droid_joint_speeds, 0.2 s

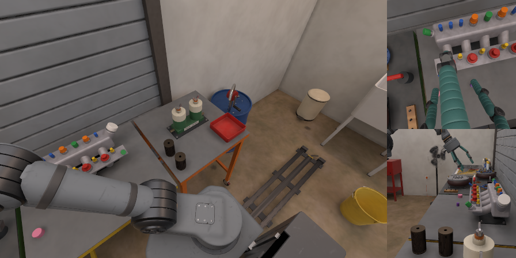R joints -47 -10 41 85 147 -49 -110, 571 468 1100, 57 0 -82, 42 -86 29, 90. Torso joints 881. Base. Camera 2 121 1712, 52 -40 -76, -61 -79 0

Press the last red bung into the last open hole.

done
